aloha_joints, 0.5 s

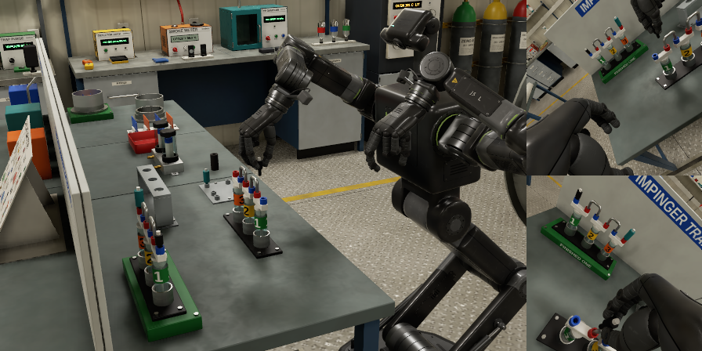R joints 127 4 -103 77 89 -76 74, 541 69 226, -1 0 -100, 100 0 -1, 9, tips 15 31 124, 23 55 126, 7 56 126, -10 41 60, -22 41 54. L joints 134 77 -79 136 100 -99 60, 309 275 256, 0 0 -100, -100 0 0, 56, tips 15 -11 125, 24 -82 125, 7 -82 125, -10 -40 66, -21 -39 60. Torso joints 253. Base. Camera 1013 1321 706, -34 -87 -36, -93 37 -3
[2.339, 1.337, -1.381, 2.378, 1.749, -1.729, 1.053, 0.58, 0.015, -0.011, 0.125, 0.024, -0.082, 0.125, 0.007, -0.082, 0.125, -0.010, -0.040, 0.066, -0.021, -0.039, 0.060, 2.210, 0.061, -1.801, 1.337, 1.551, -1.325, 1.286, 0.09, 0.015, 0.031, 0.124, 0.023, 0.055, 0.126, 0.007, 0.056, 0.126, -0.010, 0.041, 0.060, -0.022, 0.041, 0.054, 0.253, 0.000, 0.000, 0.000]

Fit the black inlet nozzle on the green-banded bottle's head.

[2.341, 1.334, -1.380, 2.377, 1.750, -1.730, 1.055, 0.59, 0.015, -0.011, 0.125, 0.024, -0.083, 0.125, 0.007, -0.082, 0.125, -0.010, -0.040, 0.065, -0.021, -0.039, 0.060, 2.149, -0.031, -1.793, 1.258, 1.500, -1.318, 1.316, 0.00, 0.015, 0.038, 0.122, 0.023, 0.053, 0.125, 0.006, 0.053, 0.124, -0.010, 0.042, 0.058, -0.022, 0.041, 0.053, 0.252, 0.000, 0.000, 0.000]
